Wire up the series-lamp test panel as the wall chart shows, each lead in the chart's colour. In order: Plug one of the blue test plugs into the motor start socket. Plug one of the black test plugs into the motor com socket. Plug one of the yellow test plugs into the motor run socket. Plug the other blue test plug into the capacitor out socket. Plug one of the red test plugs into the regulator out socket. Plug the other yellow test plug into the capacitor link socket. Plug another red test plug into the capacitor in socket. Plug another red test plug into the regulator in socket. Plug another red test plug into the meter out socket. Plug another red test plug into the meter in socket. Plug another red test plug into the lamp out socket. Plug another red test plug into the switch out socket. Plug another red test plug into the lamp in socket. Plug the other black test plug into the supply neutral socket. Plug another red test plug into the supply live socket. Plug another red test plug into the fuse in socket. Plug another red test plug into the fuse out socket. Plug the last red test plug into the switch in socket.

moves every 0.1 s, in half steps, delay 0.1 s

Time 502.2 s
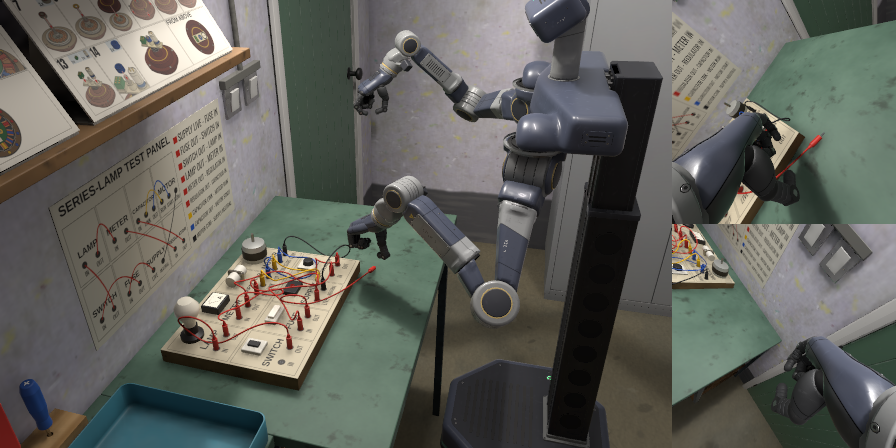C530 R519654680499600500401499485010t517529606i517565608m506544574r490540566l478539559e600655699 L514702557500600499572500431032t516486608i516421609m506456574r490460566l478461559e574692488

L515528512502500501500
L506514502
L503504499500500500500
hold
hold
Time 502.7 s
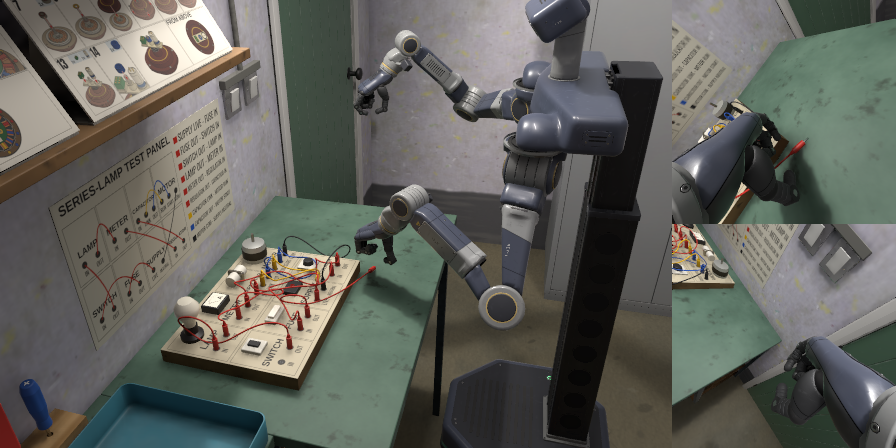C530 R519654680499600500401499485010t517529606i517565608m506544574r490540566l478539559e600655699 L516707560500600500572500431032t516486608i516421609m506456574r490460566l478461559e578695490

L497524512
L495548524
L496554520
L500550506
L503538499
